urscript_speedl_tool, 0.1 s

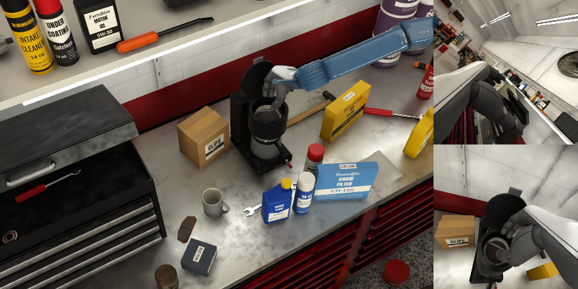R 164 1182 1186, -28 96 1, -16 -6 98, 46, tips 21 33 177, 33 100 178, 9 100 178, -14 57 94, -30 56 84. L 478 850 137, -55 -6 83, 79 28 54, 136, tips 21 15 175, 30 -148 177, 6 -149 178, -18 -150 173, -40 -147 146. Camera 1530, -2 77 64, 100 3 0

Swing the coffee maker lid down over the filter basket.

speedl(in_tool([0.010, -0.003, -0.038, -0.13, -0.04, -0.08]), a=5) # right
rq_move(169) # right
set_thumb([0.000, 0.000, 0.000]) # right
set_index([0.000, 0.000, 0.000]) # right
set_middle([0.000, 0.000, 0.000]) # right
set_ring([0.000, 0.000, 0.000]) # right
set_little([0.000, 0.000, 0.000]) # right
speedl(in_tool([0.000, 0.000, 0.000, 0.00, 0.00, 0.00]), a=5) # left
rq_move(0) # left
set_thumb([0.000, 0.000, 0.000]) # left
set_index([0.000, 0.000, 0.000]) # left
set_middle([0.000, 0.000, 0.000]) # left
set_ring([0.000, 0.000, 0.000]) # left
set_little([0.000, 0.000, 0.000]) # left
